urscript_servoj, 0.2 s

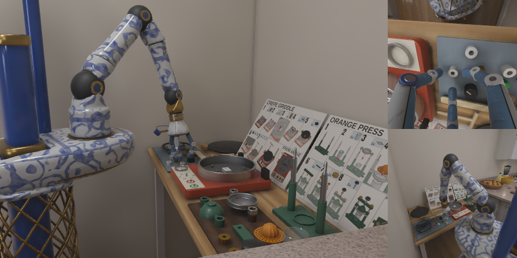R joints -13 38 -15 128 -7 13 -35, 416 -50 52, 3 -19 -98, 74 67 -11, 42, tips 0 -29 147, 25 15 147, -25 15 147. Torso joints 576. Base. Camera -349 -1110 462, 60 77 -22, 79 -62 0
servoj([-0.2250, 0.6671, -0.2621, 2.2359, -0.1144, 0.2344, -0.6117])
rq_move(180)
set_thumb([0.000, -0.029, 0.147])
set_index([0.025, 0.015, 0.147])
set_middle([-0.025, 0.015, 0.147])
set_torso([0.576])
set_base([0.000, 0.000, 0.0000])

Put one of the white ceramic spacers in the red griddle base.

servoj([-0.2098, 0.7219, -0.2524, 2.2192, -0.1126, 0.1956, -0.6113])
rq_move(201)
set_thumb([0.000, -0.021, 0.147])
set_index([0.017, 0.010, 0.147])
set_middle([-0.018, 0.010, 0.147])
set_base([0.000, 0.000, -0.0007])
